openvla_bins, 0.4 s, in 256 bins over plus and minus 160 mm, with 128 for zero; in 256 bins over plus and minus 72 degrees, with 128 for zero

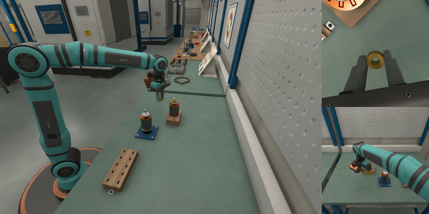R -4 -53 916, 3 85 53, -68 41 -61, 27. Camera 555, -3 -85 -52

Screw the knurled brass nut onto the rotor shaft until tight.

98 142 55 126 104 114 46
